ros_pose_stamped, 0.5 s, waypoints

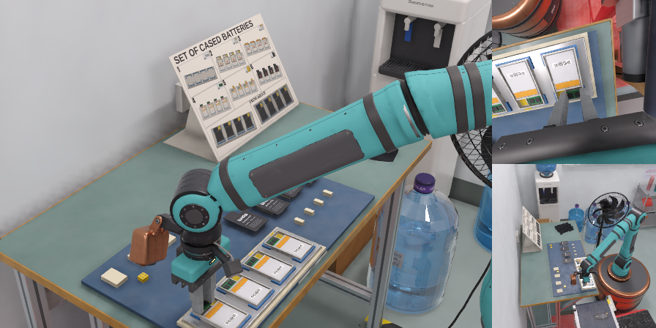R 551 255 53, 0 1 -100, 2 100 1, 22. Camera 34 904 863, 47 -71 -53, -84 -55 0
pose: {position: {x: 0.5515, y: 0.2554, z: 0.0527}, orientation: {x: -0.009, y: -1.000, z: -0.004, w: 0.001}}
gripper: {position: 0.0224}

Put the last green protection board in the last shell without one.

pose: {position: {x: 0.5512, y: 0.2562, z: 0.0492}, orientation: {x: -0.010, y: -1.000, z: -0.004, w: 0.001}}
gripper: {position: 0.0194}
